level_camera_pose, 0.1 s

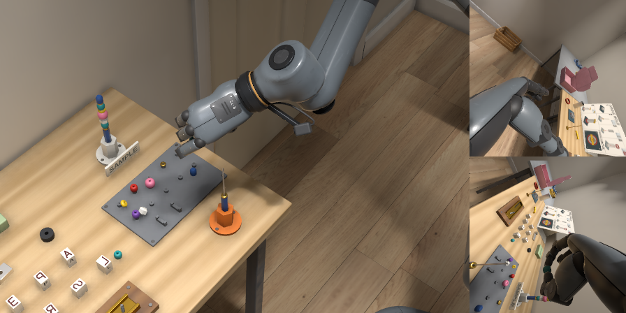R -73 895 770, -47 80 38, -74 -13 -66, 1, tips 17 34 108, 25 59 109, 6 45 63, -14 43 56. L 110 756 196, -85 27 46, 34 -39 86, 96, tips 17 13 122, 29 -106 123, 6 -107 125, -18 -107 121. Base. Camera 1099, 0 77 63, 100 0 0
R482724442453580538426487434001t500500500i500500500m500500500r500500500 L528689299415527546534461586096t500500500i500500500m500500500r500500500 B500500500

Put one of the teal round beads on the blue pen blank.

R489727439448580530437488424000t501504498i500497499 L528689299415527545534461586096
